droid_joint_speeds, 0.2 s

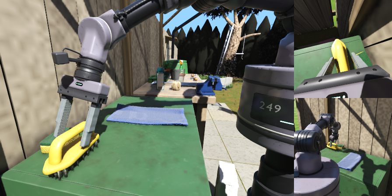R joints 23 76 42 6 54 -93, 710 -226 64, 36 11 -93, 65 -74 17, 65. Torso joints 278. Camera 727 156 251, -51 -82 -26, -85 53 -1

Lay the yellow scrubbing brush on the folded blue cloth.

[-0.01, 0.06, -0.08, -0.01, 0.02, 0.01, 0.41, 0.000]
